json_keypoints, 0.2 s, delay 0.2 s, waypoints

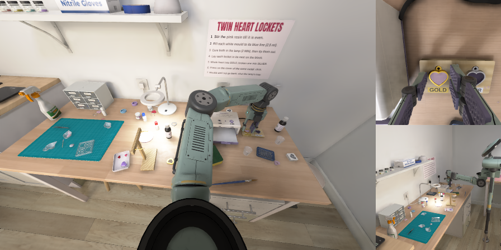R 776 -317 36, 0 0 -100, -2 -100 0, 38. Base. Head 4 45. Camera 237 6 581, 70 5 -71, 7 -100 0
{"arm": {"points": [776.0, -316.4, 155.7, 776.7, -287.8, 35.6, 775.4, -345.6, 35.8]}, "base": [0.0, 0.0, 0.000], "head": [0.072, 0.786]}

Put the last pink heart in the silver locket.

{"arm": {"points": [727.3, -339.9, 185.7, 725.8, -309.9, 65.6, 729.4, -370.6, 65.8]}, "base": [0.0, -0.4, 0.000]}
